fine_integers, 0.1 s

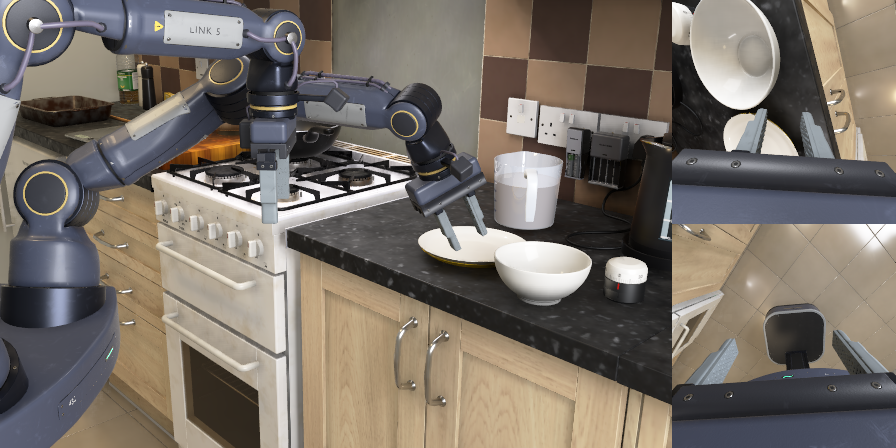R 443 51 1104, 0 0 -100, 0 -100 0, 110. L 724 205 1008, 41 15 -90, -85 -30 -43, 38. Camera 595 -955 1398, -7 95 -31, 100 7 0
44262,5071,110359,31406,30,-25,11000,72387,20471,100837,-22449,15871,-3560,3829

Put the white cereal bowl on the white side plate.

44265,5056,110356,31414,27,-14,11000,73833,18073,101396,-21703,17458,-3817,3829
